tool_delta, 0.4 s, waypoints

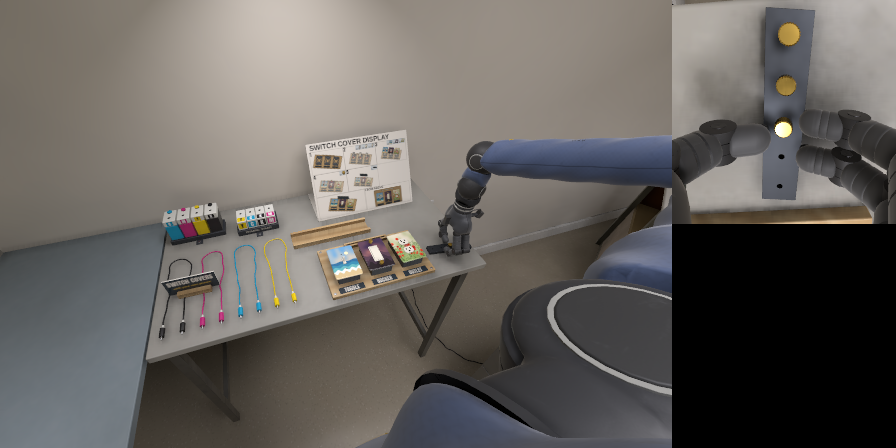R 399 762 689, 0 100 0, 17 0 -99, 19, tips 0 -22 159, 15 20 160, -15 21 160. Base. Head -32 43. Camera 1638, 0 69 73, 100 0 0

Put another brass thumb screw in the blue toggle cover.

R500500500500500500489t500505500i500495500m500495500 B500500500
